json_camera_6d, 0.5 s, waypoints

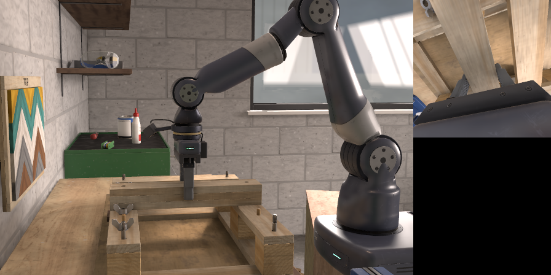R -46 122 1070, -1 99 13, -17 -13 98, 58. Base. Camera 403, 1 -99 -13
{"arm": {"position": [-0.046, 0.122, 1.070], "rotation": [-0.985, 0.011, -0.172, -0.172, -0.127, 0.977], "gripper": 0.058}, "base": [0.000, 0.000, 0.000]}

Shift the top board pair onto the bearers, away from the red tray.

{"arm": {"position": [-0.046, 0.110, 1.065], "rotation": [-0.985, 0.010, -0.172, -0.172, -0.126, 0.977], "gripper": 0.045}, "base": [0.000, 0.000, 0.000]}
